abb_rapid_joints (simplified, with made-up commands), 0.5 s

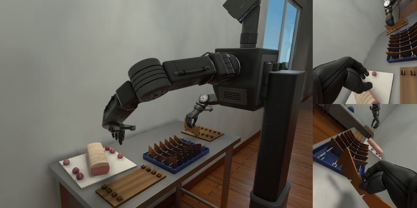R joints 23 52 -42 92 92 -55 -65, 450 -227 111, 3 8 -100, 24 97 8, 0, tips 13 33 104, 18 47 105, 4 45 105, -10 41 102, -23 43 91. L joints 61 88 -97 101 153 -23 -89, 433 371 194, 18 -18 -97, -69 68 -26, 16, tips 13 -25 105, 18 -54 105, 4 -54 105, -11 -54 102, -24 -55 92. Torso joints 921. Base. Camera -287 907 572, 67 -71 -23, -73 -69 2
T_ROB_R: MoveAbsJ [22.6,52.3,-42.3,91.7,92.1,-55.2,-65.4], v10, fine, tool0;
T_ROB_R: g_MoveTo 0.1;
T_ROB_R: Set_thumb [13.0,33.4,104.3];
T_ROB_R: Set_index [17.7,47.3,104.9];
T_ROB_R: Set_middle [3.7,45.0,104.8];
T_ROB_R: Set_ring [-10.3,41.3,102.1];
T_ROB_R: Set_little [-23.1,43.2,91.3];
T_ROB_L: MoveAbsJ [61.5,87.7,-96.7,101.1,153.2,-23.2,-89.4], v10, fine, tool0;
T_ROB_L: g_MoveTo 15.9;
T_ROB_L: Set_thumb [13.0,-25.0,104.8];
T_ROB_L: Set_index [17.8,-53.6,105.2];
T_ROB_L: Set_middle [3.8,-53.6,105.1];
T_ROB_L: Set_ring [-10.6,-54.2,102.3];
T_ROB_L: Set_little [-23.6,-55.4,92.0];
Set_torso [921.2];
Set_base [0.0,0.0,0.0];

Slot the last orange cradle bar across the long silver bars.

T_ROB_R: MoveAbsJ [25.9,46.1,-49.0,94.7,89.9,-65.8,-75.7], v150, fine, tool0;
T_ROB_R: g_MoveTo 0.0;
T_ROB_R: Set_thumb [12.1,42.4,101.2];
T_ROB_R: Set_index [17.0,41.8,103.9];
T_ROB_R: Set_middle [3.8,43.3,104.1];
T_ROB_R: Set_ring [-10.0,39.4,101.3];
T_ROB_R: Set_little [-23.0,43.2,91.3];
T_ROB_L: MoveAbsJ [61.5,87.8,-96.7,101.1,153.3,-23.2,-89.5], v10, fine, tool0;
T_ROB_L: g_MoveTo 15.8;
T_ROB_L: Set_thumb [13.1,-24.5,104.6];
T_ROB_L: Set_index [17.8,-53.4,105.1];
T_ROB_L: Set_middle [3.9,-53.4,105.1];
T_ROB_L: Set_ring [-10.6,-54.2,102.2];
T_ROB_L: Set_little [-23.6,-55.3,92.0];
Set_base [0.0,0.1,0.0];
